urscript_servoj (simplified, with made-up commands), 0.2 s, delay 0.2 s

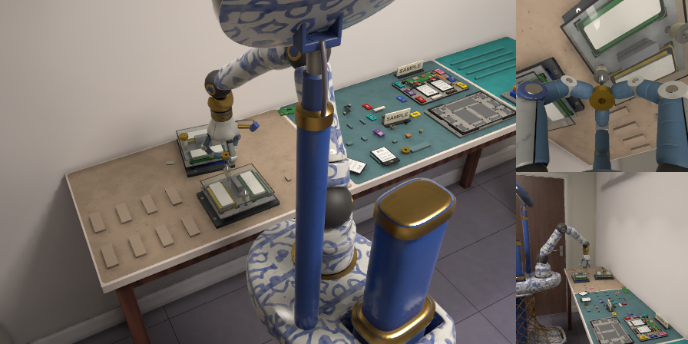R joints 31 28 41 108 -23 52 -91, 493 13 120, 0 0 -100, -38 93 0, 24, tips 0 -20 132, 18 10 131, -17 10 131. Torso joints 550. Base. Camera -546 564 1046, 65 -41 -64, -56 -83 -4
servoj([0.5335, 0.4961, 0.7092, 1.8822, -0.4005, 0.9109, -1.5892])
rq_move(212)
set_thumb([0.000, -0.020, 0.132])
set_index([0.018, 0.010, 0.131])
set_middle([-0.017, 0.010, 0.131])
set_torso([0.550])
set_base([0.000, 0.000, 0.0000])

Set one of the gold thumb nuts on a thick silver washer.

servoj([0.5275, 0.5007, 0.7030, 1.8826, -0.4059, 0.9081, -1.5814])
rq_move(238)
set_thumb([0.000, -0.016, 0.130])
set_index([0.012, 0.008, 0.129])
set_middle([-0.013, 0.008, 0.129])
set_base([0.000, 0.000, 0.0001])
